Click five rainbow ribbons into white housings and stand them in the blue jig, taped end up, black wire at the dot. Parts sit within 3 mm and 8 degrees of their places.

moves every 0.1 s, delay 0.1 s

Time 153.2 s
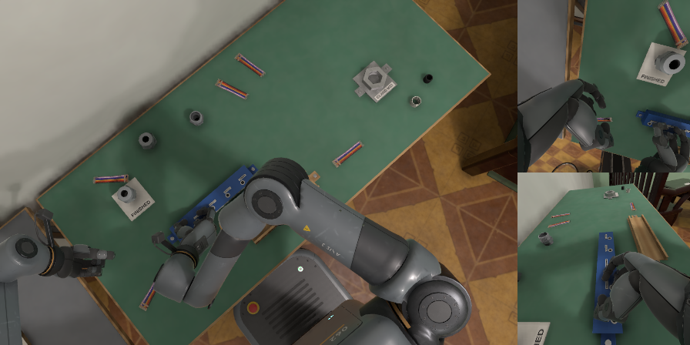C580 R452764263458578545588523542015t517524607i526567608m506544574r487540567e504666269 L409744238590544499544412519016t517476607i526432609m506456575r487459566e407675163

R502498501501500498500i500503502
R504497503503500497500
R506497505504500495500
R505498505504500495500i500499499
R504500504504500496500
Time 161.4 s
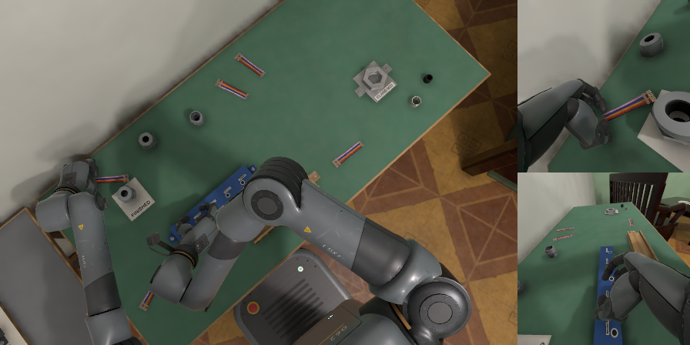C580 R455757266464578551589512543016t517524607i526569609m506544574r487540567e504662268 L382770289500600500524500403005t517471608i525442610m506456575r487459566e428713187

Lt501496497i500505496m500500497r500500497
L500501500t501495498
Lt501494498i500506497m500500497r500500497
Lm500500497r500500497
Lm500500497
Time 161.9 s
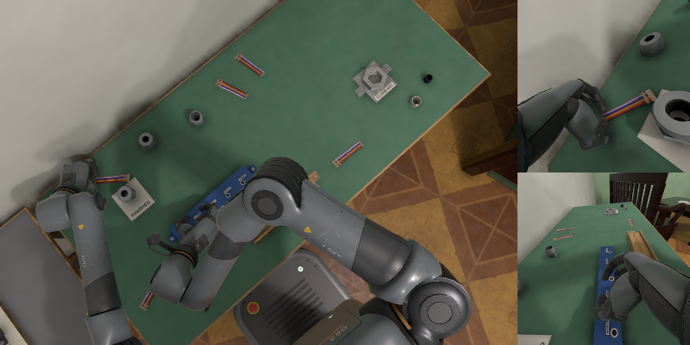C580 R455757266464578551589512543016t517524607i526569609m506544574r487540567e504662268 L382770289500600500525500403005t517471608i525442609m506456571r487459563e428713187

Lm500500497r500500497
hold
Lm500500497r500500497
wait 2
Lm500500497r500499498
hold
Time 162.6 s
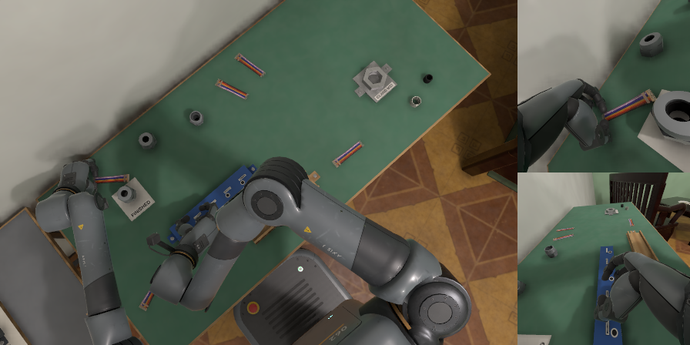C580 R455757266464578551589512543016t517524607i526569609m506544574r487540567e504662268 L382770289500600500524500403005t517471608i525442609m506456566r487459558e428713187

hold
hold
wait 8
R506497504 L500500500
R513493510e508486509 L500498500
R523487519 L500494500
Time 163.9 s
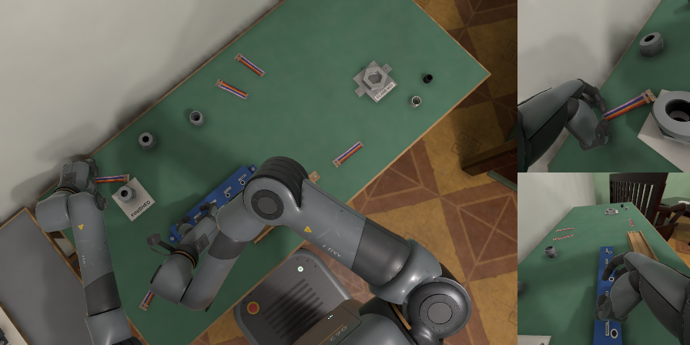C580 R456757266464578551589512543016t517524607i526569609m506544574r487540567e504661269 L382770289500600500524500403005t517471608i525442609m506456564r487458557e428713187

R532482525 L500489500
R537480527 L501480500501500502500
R536481525 L502470499503499505500
R527485519 L503459497506500509500
R517491512 L504451495509501513500
